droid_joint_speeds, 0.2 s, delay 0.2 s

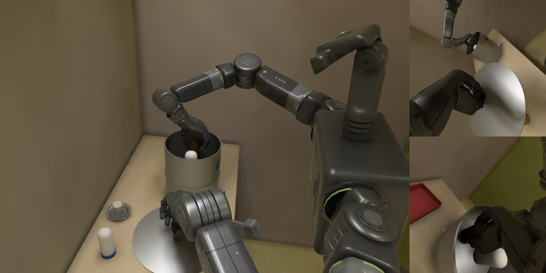R joints 111 34 -114 78 114 -112 -165, 478 -272 209, 0 1 -100, -90 -44 0, 34, tips 17 23 124, 21 72 125, 4 73 125, -12 68 121, -27 70 109. L joints 105 79 -81 132 104 -56 -30, 393 203 308, 34 -1 -94, -20 98 -8, 18, tips 13 -32 124, 21 -64 125, 5 -66 126, -12 -60 122, -28 -63 110. Torso joints 209. Base. Camera 255 658 854, 16 -83 -54, -97 -22 4

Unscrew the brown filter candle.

[-0.06, -0.01, 0.00, -0.02, -0.03, 0.04, -0.01, 0.77, 0.004, -0.151, 0.050, 0.002, 0.090, 0.025, -0.001, 0.056, 0.015, 0.000, 0.005, 0.000, 0.000, 0.006, 0.000, 0.00, -0.01, 0.00, -0.01, 0.00, 0.00, 0.00, 0.96, 0.000, 0.000, 0.000, 0.000, 0.000, 0.000, 0.000, 0.000, 0.000, 0.000, 0.000, 0.000, 0.000, 0.000, 0.000, 0.000, 0.000, 0.000, 0.00]
